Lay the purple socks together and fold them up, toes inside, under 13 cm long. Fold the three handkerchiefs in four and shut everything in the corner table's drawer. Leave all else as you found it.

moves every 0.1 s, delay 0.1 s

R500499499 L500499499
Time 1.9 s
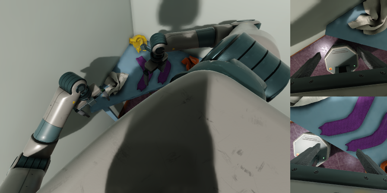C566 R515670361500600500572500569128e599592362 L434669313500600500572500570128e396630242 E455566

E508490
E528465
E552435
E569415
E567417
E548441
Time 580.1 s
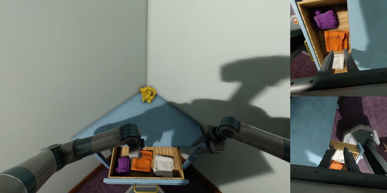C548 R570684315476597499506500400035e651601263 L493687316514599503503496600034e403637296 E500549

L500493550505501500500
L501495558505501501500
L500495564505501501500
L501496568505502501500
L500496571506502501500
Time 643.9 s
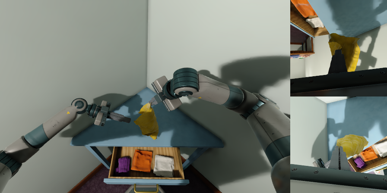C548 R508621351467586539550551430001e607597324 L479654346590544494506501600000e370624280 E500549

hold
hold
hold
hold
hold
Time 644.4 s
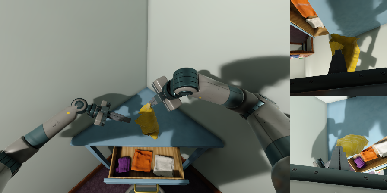C548 R508621351467586539550551430001e607597324 L479654346590544494506501600000e370624280 E500549

hold
hold
hold
hold
hold
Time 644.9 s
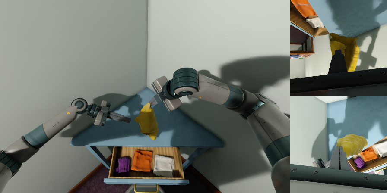C548 R508621351467586539550551430001e607597324 L479654346590544494506501600000e370624280 E500549

hold
hold
hold
hold
hold
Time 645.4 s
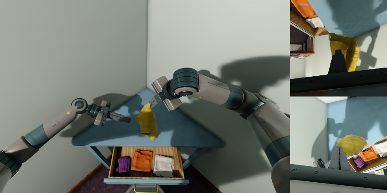C548 R508621351467586539550551430001e607597324 L479654346590544494506501600000e370624280 E500549

hold
hold
hold
hold
hold
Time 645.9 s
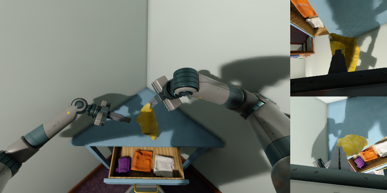C548 R508621351467586539550551430001e607597324 L479654346590544494506501600000e370624280 E500549

hold
hold
hold
hold
hold
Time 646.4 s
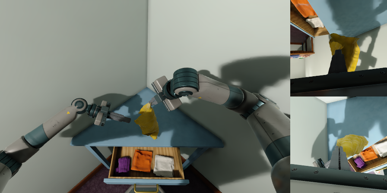C548 R508621351467586539550551430001e607597324 L479654346590544494506501600000e370624280 E500549

hold
hold
L501499500501501501512
L502499500501502503534
L503499501501503505500
L504500501501504506512
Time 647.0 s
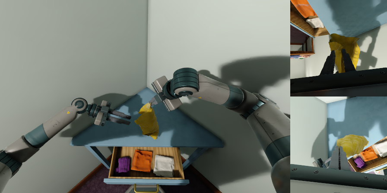C548 R508621351467586539550551430001e607597324 L479654346589545493507500600034e370623282 E500549

L504500501500505506500
L505501500500505505500
L508501499500505504500
L511504497500505503500
L516506497501504502500
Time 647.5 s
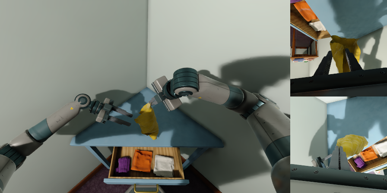C548 R508621351467586539550551430001e607597324 L482655347585551487514501599046e373622287 E500549

L519509496501504502500
L522510496501504501500
L521510496500503501500
L518508497500503501500
L514506497
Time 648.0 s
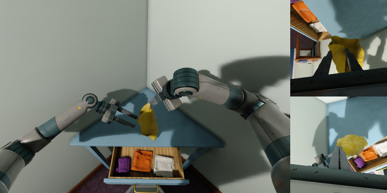C548 R508621351467586539550551430001e607597324 L488659346583553484519500598046e379625291 E500549

L509504498
hold
hold
hold
hold
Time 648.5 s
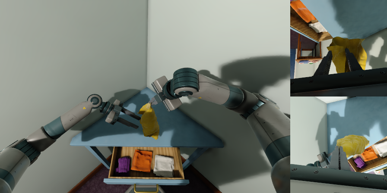C548 R508621351467586539550551430001e607597324 L491660345583553483520501598046e380625292 E500549

hold
hold
hold
hold
hold
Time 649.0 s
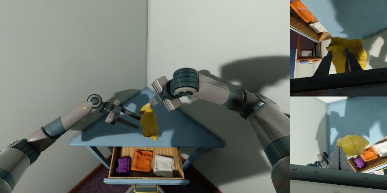C548 R508621351467586539550551430001e607597323 L491660345583553483520501598046e380625292 E500549

hold
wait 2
L498497500
L495495502500499500505
L489492504
L485491506500498501503
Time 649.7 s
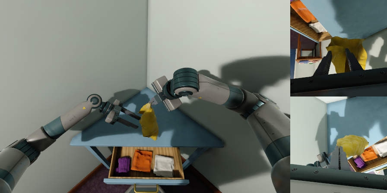C548 R508621351467586539550551430001e607597323 L490660346583553483520501598051e379625292 E500549

L482489508
L482489508501498501500
L484490507
L488492505
L493494503500499501500
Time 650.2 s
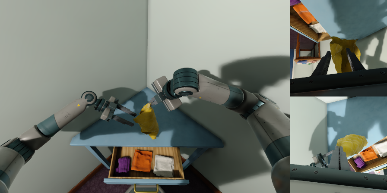C548 R508621351467586539550551430001e607597323 L484656349583554485517500598054e375621292 E500549

hold
hold
L500499499500500500500
hold
hold
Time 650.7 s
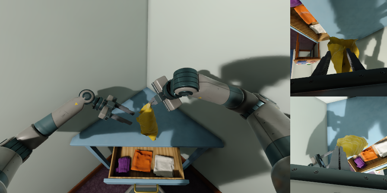C548 R508621351467586539550551430001e607597323 L482655350583555486517500599054e375621292 E500549

hold
hold
hold
hold
hold
